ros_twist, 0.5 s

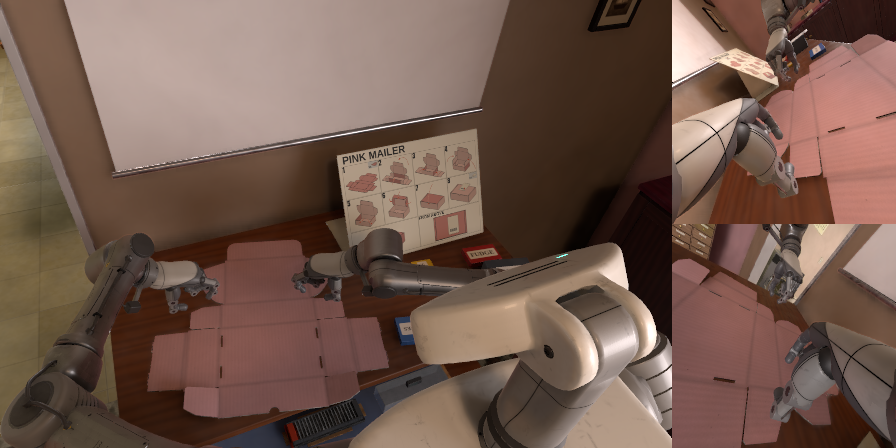R 632 -16 812, 10 15 -98, 55 81 18, 27, tips 15 21 122, 17 80 123, 6 47 80, -10 44 71. L 693 248 815, 3 -17 -98, -13 98 -17, 26, tips 15 -21 122, 17 -80 124, 6 -47 80, -11 -43 71. Base. Camera -63 258 1745, 67 -30 -68, -36 -93 6

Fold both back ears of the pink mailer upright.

right_twist: {linear: {x: -0.022, y: -0.108, z: -0.086}, angular: {x: -0.06, y: 0.05, z: 0.03}}
right_gripper: {position: 0.027}
right_thumb: {thumb_x: 0.000, thumb_y: 0.000, thumb_z: 0.000}
right_index: {index_x: 0.000, index_y: 0.000, index_z: 0.000}
right_middle: {middle_x: 0.000, middle_y: 0.000, middle_z: 0.000}
right_ring: {ring_x: 0.000, ring_y: 0.000, ring_z: 0.000}
left_twist: {linear: {x: 0.004, y: 0.006, z: -0.100}, angular: {x: 0.06, y: 0.03, z: 0.00}}
left_gripper: {position: 0.026}
left_thumb: {thumb_x: 0.000, thumb_y: 0.000, thumb_z: 0.000}
left_index: {index_x: 0.000, index_y: 0.000, index_z: 0.000}
left_middle: {middle_x: 0.000, middle_y: 0.000, middle_z: 0.000}
left_ring: {ring_x: 0.000, ring_y: 0.000, ring_z: 0.000}
cmd_vel: {linear: {x: 0.000, y: 0.000}, angular: {z: 0.000}}
